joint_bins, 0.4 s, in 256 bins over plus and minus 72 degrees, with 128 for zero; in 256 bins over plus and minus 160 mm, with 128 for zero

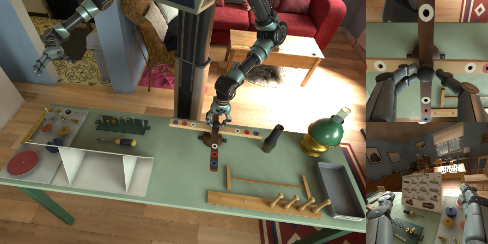R joints -4 41 63 139 -71 -13, 487 -375 318, 60 79 -7, 78 -61 -17, 126, tips 0 -75 146, 12 74 147, -12 74 147. L joints -40 27 116 21 -74 -54, 198 336 132, 0 1 -100, -40 92 1, 34, tips 0 26 146, 12 -25 146, -12 -25 146. Torso joints 931. Base. Camera 858 525 916, -56 -32 -76, -55 84 5

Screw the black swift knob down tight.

128 128 128 128 128 128 255 128 128 128 128 128 128 128 128 128 128 129 128 130 128 213 73 128 128 128 128 128 128 128 128 128 128 128 128 128
